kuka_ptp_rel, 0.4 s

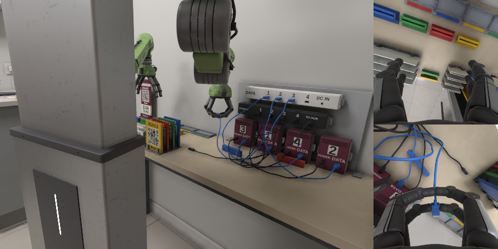R joints -15 -10 60 53 136 126 28, 505 -83 143, 3 2 -100, -53 85 0, 0, tips 18 -6 129, 18 4 129, -18 13 129, -18 -15 130. L joints 17 41 -19 97 76 -165 150, 560 342 207, 2 1 -100, 1 -100 -1, 126, tips 18 74 147, 18 -74 147, -18 -74 147, -18 74 147. Torso joints 801. Base. Camera -404 -408 367, 85 45 -26, 47 -88 2

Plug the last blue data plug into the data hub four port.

R: PTP_REL {A1 8.68, A2 -13.32, A3 16.94, A4 4.74, A5 -11.07, A6 15.76, A7 -8.00}
